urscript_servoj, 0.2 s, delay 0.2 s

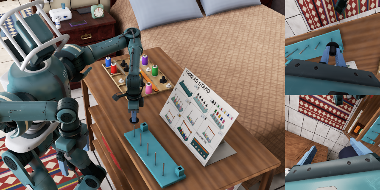R joints -21 137 33 99 -47 87 -149, 414 -291 369, 0 0 -100, 0 100 0, 110. L joints 107 55 -113 124 94 -78 90, 372 214 146, -1 1 -100, -40 91 1, 19. Torso joints 372. Base. Camera 953 -899 1220, -35 72 -60, 90 43 0
servoj([-0.3628, 2.3951, 0.5846, 1.7352, -0.8135, 1.5125, -2.6044]) # right
rq_move(0) # right
servoj([1.8738, 0.9591, -1.9688, 2.1557, 1.6382, -1.3640, 1.5711]) # left
rq_move(210) # left
set_torso([0.372])
set_base([0.000, 0.000, 0.0000])

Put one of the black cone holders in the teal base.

servoj([1.8529, 0.9496, -1.9743, 2.1497, 1.6190, -1.3465, 1.5880]) # left
rq_move(255) # left
